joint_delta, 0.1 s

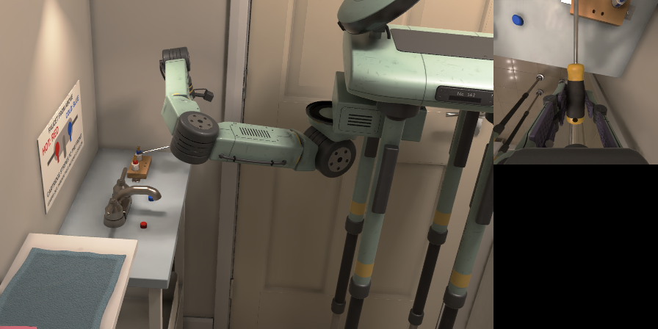R joints -34 102 79 109 65 95 86, 609 -190 125, -16 -6 -98, 27 -96 2, 31. Torso joints 617. Camera 331 1394 954, 6 -87 -49, -99 -10 6

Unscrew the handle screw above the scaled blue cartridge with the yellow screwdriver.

R539474526524513499544488
